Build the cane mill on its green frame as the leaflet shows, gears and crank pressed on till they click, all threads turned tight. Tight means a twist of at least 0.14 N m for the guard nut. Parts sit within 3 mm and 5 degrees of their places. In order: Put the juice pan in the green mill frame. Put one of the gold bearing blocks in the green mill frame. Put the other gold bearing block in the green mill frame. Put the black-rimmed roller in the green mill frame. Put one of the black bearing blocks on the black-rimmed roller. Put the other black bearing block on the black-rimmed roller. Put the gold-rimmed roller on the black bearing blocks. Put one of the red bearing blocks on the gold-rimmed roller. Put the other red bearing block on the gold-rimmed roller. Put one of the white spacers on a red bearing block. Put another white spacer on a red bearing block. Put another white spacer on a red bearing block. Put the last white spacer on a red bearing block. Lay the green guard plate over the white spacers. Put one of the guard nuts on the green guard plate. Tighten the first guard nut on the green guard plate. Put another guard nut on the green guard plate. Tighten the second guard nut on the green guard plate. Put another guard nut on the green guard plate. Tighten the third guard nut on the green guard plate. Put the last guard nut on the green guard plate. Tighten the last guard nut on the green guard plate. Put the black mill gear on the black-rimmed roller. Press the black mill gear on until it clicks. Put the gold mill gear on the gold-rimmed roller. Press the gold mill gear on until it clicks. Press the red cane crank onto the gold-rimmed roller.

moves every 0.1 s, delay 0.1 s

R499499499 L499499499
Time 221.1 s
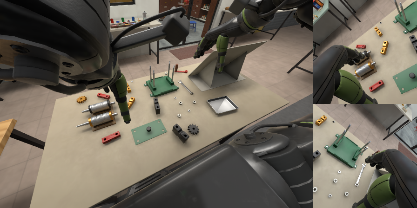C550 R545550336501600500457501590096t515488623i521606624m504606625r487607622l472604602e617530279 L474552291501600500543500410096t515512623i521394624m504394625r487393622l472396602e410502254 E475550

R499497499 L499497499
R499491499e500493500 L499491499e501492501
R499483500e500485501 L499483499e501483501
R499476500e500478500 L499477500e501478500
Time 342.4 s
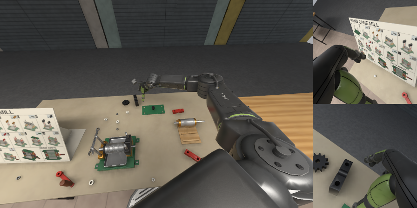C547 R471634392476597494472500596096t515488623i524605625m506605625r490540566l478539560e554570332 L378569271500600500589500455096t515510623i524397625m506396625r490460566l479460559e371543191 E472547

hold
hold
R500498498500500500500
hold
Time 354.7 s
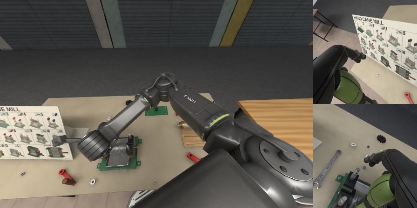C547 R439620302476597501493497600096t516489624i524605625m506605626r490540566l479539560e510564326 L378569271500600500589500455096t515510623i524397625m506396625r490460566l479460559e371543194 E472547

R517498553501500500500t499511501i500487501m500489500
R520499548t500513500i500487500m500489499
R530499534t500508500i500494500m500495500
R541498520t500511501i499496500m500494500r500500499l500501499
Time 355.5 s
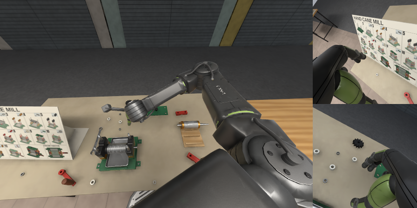C547 R465618330476597502493497600065t515509625i524588626m506589625r491540566l479540559e547558335 L378569271500600500589500455096t515510623i524397625m506396625r490460566l479460559e371543193 E472547

R512499498
Rt500497499
hold
hold
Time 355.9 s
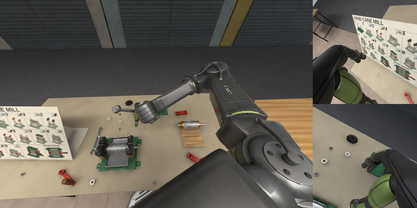C547 R472618329476597502493497600070t515504625i524589626m506589625r491540566l479539560e554558335 L377569271500600500589500455096t515510623i524397625m506396625r490460566l479460559e371543193 E472547

B500500499
B499502491
B497505477
B494509462
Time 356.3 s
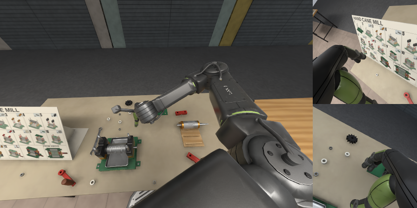C547 R472618329476597501493497600070t515504624i524589626m506589625r491540566l479539560e553558334 L377569271500600500589500455096t515510623i524397625m506396625r490460566l479460559e371543193 E472547

B492513449
B491515439
B491516432
B491517431
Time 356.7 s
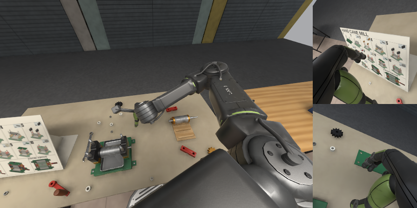C547 R472618329476597502493497600070t515504624i524589626m506589625r491540566l479539560e553558334 L378569271500600500589500455096t515510623i524397625m506396625r490460566l479460559e371543193 E472547

B491516434
B492514440
B493512451
B495509463
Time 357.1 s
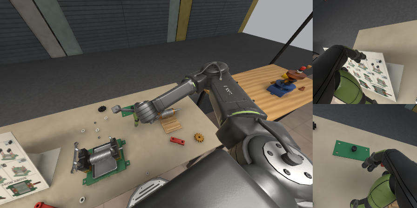C547 R472618329476597502493497600070t515504624i524589626m506589625r491540566l479539560e554558335 L377569271500600500589500455096t515510623i524397625m506396625r490460566l479460559e371543193 E472547

B497505478
hold
hold
hold
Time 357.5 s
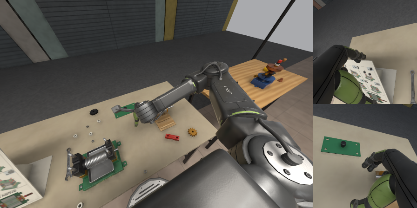C547 R472618329476597502493497600070t515504624i524589626m506589625r491540566l479539560e554558335 L378569272500600500589500455096t515510623i524397625m506396625r490460566l479460559e371543194 E472547

hold
hold
R512504510500496498500
R525511522500492496500
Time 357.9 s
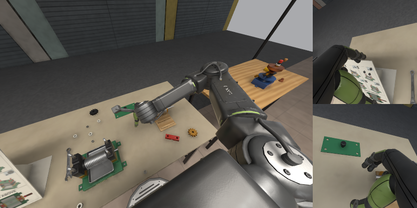C547 R472619329476597501493497600070t515504624i524589626m506589625r491540566l479539560e553558334 L377569271500600500589500455096t515510623i524397625m506396625r490460566l479460559e371543193 E472547

R536516532501489494500
R541518537501488493500
R543519539501487492500
R543519539502486492500
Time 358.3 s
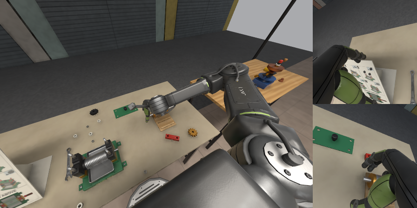C547 R486625342485599499478498598070t515504624i524589626m506589625r491540566l479539560e572558330 L378569271500600500589500455096t515510623i524397625m506396625r490460566l479460559e371543193 E472547

R540519536503486493500
R537517533502488494500
R529513525502491495500e514496492
R518507516502494496500
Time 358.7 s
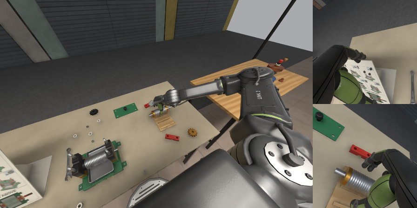C547 R503634358496600499459500591070t515504624i524589626m506589625r491540566l479539560e586557323 L377569271500600500589500455096t515510623i524397625m506396625r490460566l479460559e371543193 E472547

R509503507501497498500
hold
R500499499
hold
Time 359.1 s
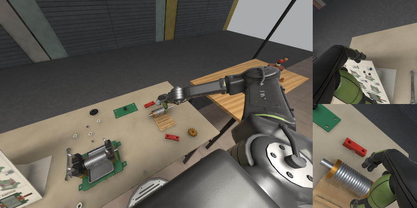C547 R509636363500600500453500589070t515504624i524589626m506589625r491540566l479539560e588556322 L377569271500600500589500455096t515510623i524397625m506396625r490460566l479460559e371543193 E472547

hold
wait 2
R500500499
hold
R500499499
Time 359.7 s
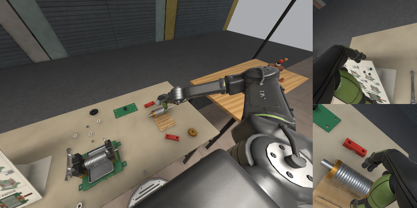C547 R508636363500600500454500589070t515504624i524589626m506589625r491540566l479539560e588556322 L377569271500600500589500455096t515510623i524397625m506396625r490460566l479460559e371543193 E472547

hold
hold
R496504502
R492511505500500499500
R493516505
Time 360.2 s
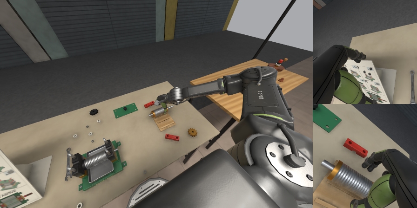C547 R507638363500600500454500589070t515504624i524589626m506589625r491540566l479539560e587557323 L377569271500600500589500455096t515510623i524397625m506396625r490460566l479460559e370543193 E472547

R495517504
R498517501
R500516499
R501511499
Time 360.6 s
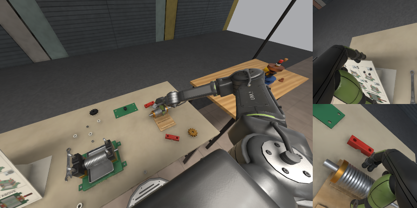C547 R505646365501600500454500589070t515504624i524589626m506589625r491540566l479539560e582560325 L377569271500600500589500455096t515510623i524397625m506396625r490460566l479460559e371543193 E472547

R501507499
hold
hold
hold
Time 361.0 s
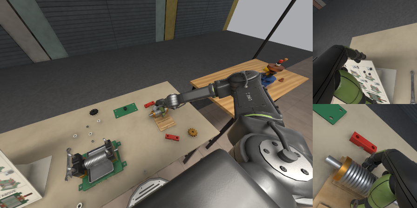C547 R505649365501600500454500589070t515504624i524589626m506589625r491540566l479539560e581562326 L377569271500600500589500455096t515510623i524397625m506396625r490460566l479460559e371543193 E472547

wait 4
Rt500506500i500497500m500495500
hold
Rt500505500i500496500m500495500
Rt500505500i500496500m500495500
Rt500505500i500496500m500495500
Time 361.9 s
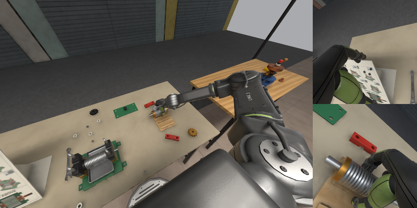C547 R505649365501600500454500589061t515510624i524586626m506584625r491540566l479539560e581562326 L377569271500600500589500455096t515510623i524397625m506396625r490460566l479460559e371543193 E472547

Ri500496500m500495500
Rt500504500i500496500m500495500
Rt500504500i500495500m500495500
Ri500495500m500495500
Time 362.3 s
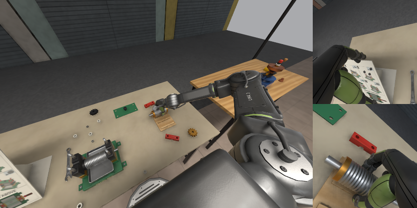C547 R505649365501600500454500589050t515515624i524581626m506578625r491540566l479539560e581562326 L377569271500600500589500455096t515510623i524397625m506396625r490460566l479460559e371543193 E472547

Rt500499500i500495500m500499500
Ri500494500
Rt500501500i500499500m500499500
Rt501517497i499492498m500491497r500500498l500501498
Rt502533492i499484496m500484495r500500497l501500497
